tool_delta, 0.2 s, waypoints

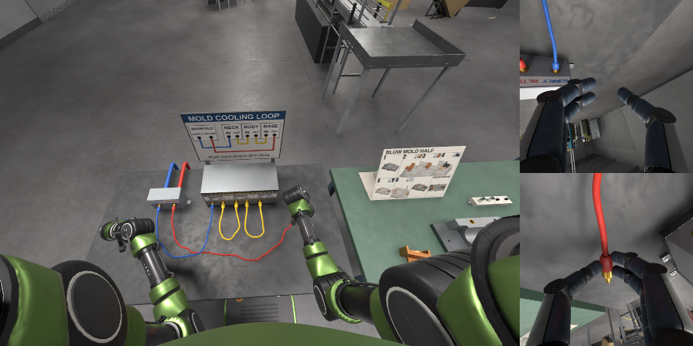R 197 905 384, 0 95 31, -82 -18 55, 10, tips 0 -13 144, 12 14 147, -12 14 146. L -571 765 273, -50 75 44, -85 -33 -40, 30, tips 0 24 145, 12 -23 147, -12 -23 147. Base. Camera 977, 0 82 57, 100 0 0

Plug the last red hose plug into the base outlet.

R538551493496509459490t500528484i500473486m500475487 L500499500500500500500t500500500i500500500m500500500 B500500500
